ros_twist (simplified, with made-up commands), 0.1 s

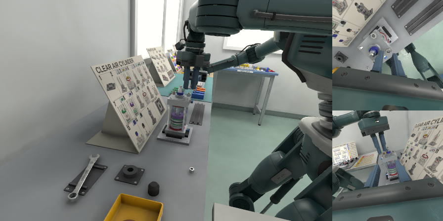R 424 -256 967, 12 99 -1, 99 -12 0, 40. L 418 -89 975, 1 1 -100, -83 -56 -2, 21. Base. Camera 376 608 1143, 16 -92 -37, -98 -20 7

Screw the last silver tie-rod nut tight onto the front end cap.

right_twist: {linear: {x: 0.000, y: 0.000, z: 0.000}, angular: {x: 0.00, y: 0.00, z: 0.00}}
right_gripper: {position: 0.040}
left_twist: {linear: {x: -0.020, y: 0.161, z: 0.081}, angular: {x: -0.02, y: -0.05, z: 1.62}}
left_gripper: {position: 0.021}
cmd_vel: {linear: {x: 0.000, y: 0.000}, angular: {z: 0.00}}
